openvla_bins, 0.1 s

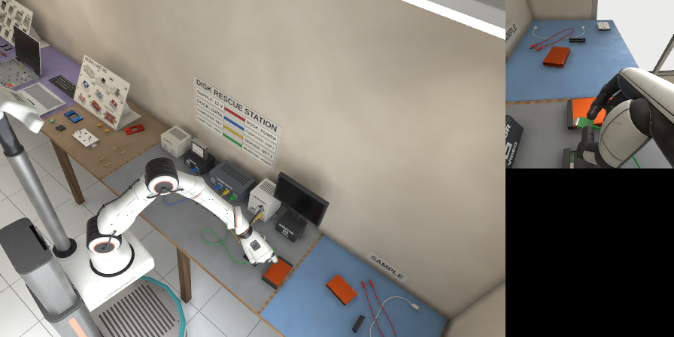R 82 381 1664, 31 36 88, 48 74 -47, 6, tips 24 45 155, 26 81 158, 9 64 89, -14 61 80, -31 59 72. Base. Camera 1550, 11 -67 -73

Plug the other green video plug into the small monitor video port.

131 125 135 129 119 118 0 128 128 128 128 128 128 128 128 128 128 128 128 128 128 128 128 128 128
